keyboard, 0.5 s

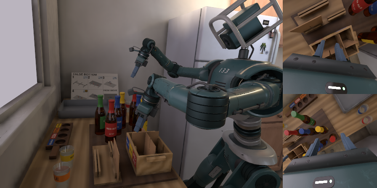R -40 144 1122, -39 92 2, 8 2 100, 69. L 10 310 706, -28 95 13, 37 -2 93, 33. Base. Camera 1291, 1 23 97, 100 -6 0

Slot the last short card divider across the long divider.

L> a30 s37 e20
